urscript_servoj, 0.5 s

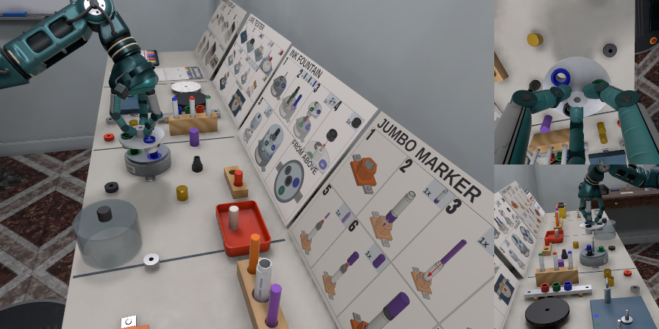R joints -13 12 104 -34 -94 -129, 477 24 990, 0 -1 -100, -67 74 -1, 18, tips 0 -16 152, 16 9 152, -16 9 152. Torso joints 825. Camera 447 -706 1361, 31 78 -55, 94 -34 4
servoj([-0.2187, 0.2176, 1.8208, -0.6007, -1.6322, -2.2495])
rq_move(223)
set_thumb([0.000, -0.016, 0.152])
set_index([0.016, 0.009, 0.152])
set_middle([-0.016, 0.009, 0.152])
set_torso([0.825])

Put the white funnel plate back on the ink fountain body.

servoj([-0.4006, 0.3194, 1.7116, -0.6616, -1.7249, -2.1120])
rq_move(249)
set_thumb([0.000, 0.009, 0.137])
set_index([-0.016, -0.010, 0.128])
set_middle([0.014, -0.008, 0.129])
